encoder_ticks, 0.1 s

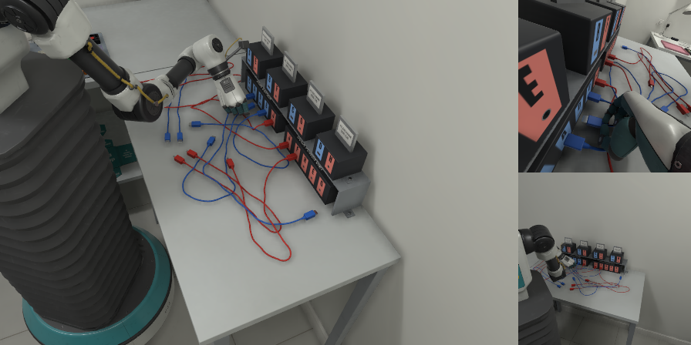R joints 17 14 70 -24 -102 145, 400 -469 7, 25 -27 -93, -82 -58 -5, 0, tips 16 37 107, 19 52 108, 7 45 63, -10 43 56, -22 42 51. Torso joints 452. Base. Camera -555 -718 825, 65 13 -75, 25 -97 6
2238,2206,2847,1777,886,3694,0,16,37,107,19,52,108,7,45,63,-10,43,56,-22,42,51,452,0,0,2048

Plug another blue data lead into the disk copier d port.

2242,2206,2843,1779,882,3705,0,18,42,104,20,47,106,7,44,63,-10,42,56,-22,42,51,452,0,0,2048
